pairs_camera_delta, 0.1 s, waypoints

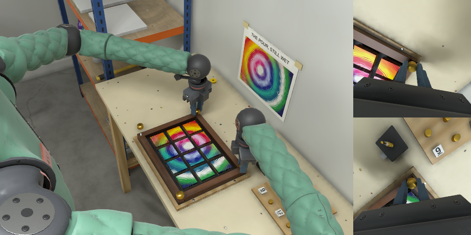R 222 163 1233, 1 71 70, 3 70 -71, 24. L 78 -30 1426, 1 72 70, 71 -50 50, 23. Base. Camera 1029, -1 -72 -70

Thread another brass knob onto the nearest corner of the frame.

R: position x=+1 y=+1 z=+3 rotation rx=+0.3 ry=+35.0 rz=+34.1 grip=-24 | L: position x=+0 y=+0 z=+0 rotation rx=+0.1 ry=+0.1 rz=+0.0 grip=-23 | base forward=+0 left=+0 turn_left=+0.0
